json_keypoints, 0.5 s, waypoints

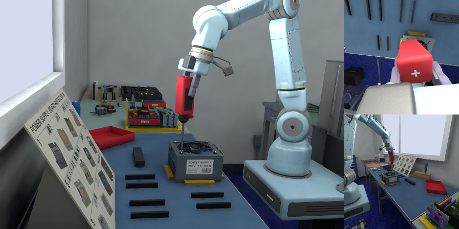R 471 147 274, 23 7 -97, 31 -95 0, 41. Base. Camera 693 1067 411, -18 -96 -21, -98 17 6
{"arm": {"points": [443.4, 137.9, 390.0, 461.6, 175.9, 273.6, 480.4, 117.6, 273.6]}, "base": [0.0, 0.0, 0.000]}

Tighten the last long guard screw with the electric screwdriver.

{"arm": {"points": [442.8, 138.1, 377.5, 462.4, 170.9, 260.8, 478.4, 121.5, 261.2]}, "base": [0.0, 0.2, 0.000]}
